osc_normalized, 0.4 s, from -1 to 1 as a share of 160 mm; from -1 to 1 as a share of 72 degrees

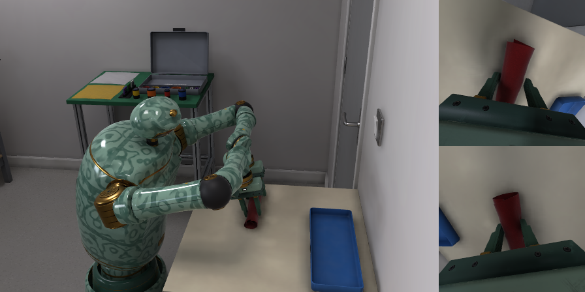R 491 52 26, 24 2 -97, -97 -8 -24, 35. L 480 170 26, 29 2 -96, 95 8 29, 53. Base. Camera 742 -1263 933, -24 87 -44, 97 25 -3

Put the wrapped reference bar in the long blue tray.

[0.001, 0.001, 0.000, 0.002, -0.025, -0.001, 0.47, 0.000, 0.000, -0.002, 0.000, 0.000, 0.000, 0.03, 0.000, 0.000, 0.000]
